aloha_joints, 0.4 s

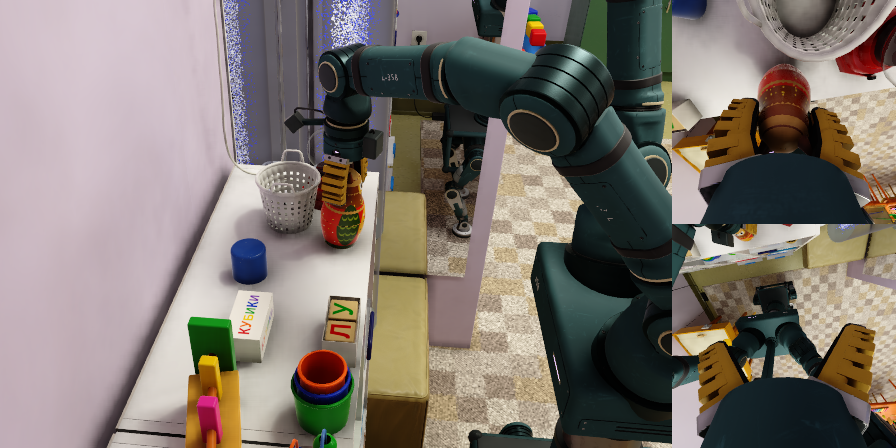R joints -23 4 13 74 -19 114 30, 368 -137 417, 0 0 -100, 0 -100 0, 87. L joints -20 38 16 84 -28 73 25, 538 -43 110, 0 0 -100, -34 -94 -1, 52. Torso joints 187. Camera 466 868 679, 8 -81 -58, -99 -10 1
[-0.352, 0.665, 0.276, 1.472, -0.486, 1.270, 0.444, 0.59, -0.398, 0.061, 0.235, 1.283, -0.323, 1.992, 0.530, 1.00, 0.187]

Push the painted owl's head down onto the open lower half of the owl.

[-0.352, 0.666, 0.275, 1.476, -0.489, 1.265, 0.445, 0.78, -0.398, 0.062, 0.235, 1.282, -0.323, 1.993, 0.530, 1.00, 0.187]
